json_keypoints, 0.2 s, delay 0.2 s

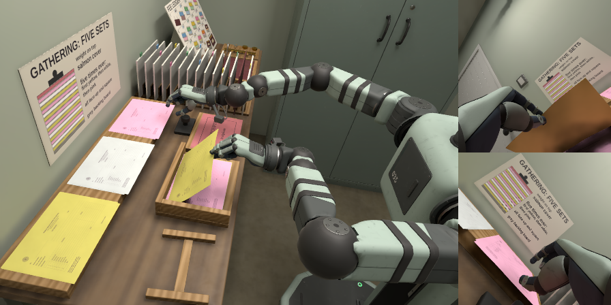R 749 -230 80, 64 2 -77, 77 2 64, 16, tips 12 20 104, 13 59 105, 5 37 63, -8 34 55. L 577 8 129, 84 0 -54, -53 -21 -82, 0, tips 12 -33 105, 14 -44 106, 5 -37 58, -8 -35 51. Base. Camera 513 591 610, 4 -78 -63, -98 -14 11
{"right": {"points": [672.5, -232.3, 172.4, 735.5, -230.5, 68.7, 762.9, -229.8, 91.5], "thumb": [12.3, 19.6, 104.3], "index": [12.8, 59.1, 105.2], "middle": [5.3, 36.7, 62.7], "ring": [-8.2, 34.1, 55.5]}, "left": {"points": [476.8, 7.9, 194.4, 572.1, 5.5, 120.8, 582.7, 9.6, 137.2], "thumb": [12.3, -32.6, 105.3], "index": [13.8, -44.3, 105.7], "middle": [5.4, -36.7, 57.7], "ring": [-8.3, -34.9, 51.0]}, "base": [0.0, 0.0, 0.000]}

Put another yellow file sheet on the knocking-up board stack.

{"right": {"points": [672.4, -232.7, 172.3, 735.5, -230.9, 68.7, 762.8, -230.3, 91.5], "thumb": [12.5, 20.0, 104.3], "index": [12.8, 58.8, 105.2], "middle": [5.2, 36.6, 62.7], "ring": [-8.2, 34.1, 55.6]}, "left": {"points": [450.1, 11.9, 133.6, 538.7, 8.2, 52.1, 550.9, 11.6, 67.6], "thumb": [13.4, -40.6, 102.8], "index": [15.1, -36.6, 102.9], "middle": [5.4, -36.7, 57.6], "ring": [-8.3, -35.0, 50.9]}, "base": [-0.1, 0.0, 0.000]}
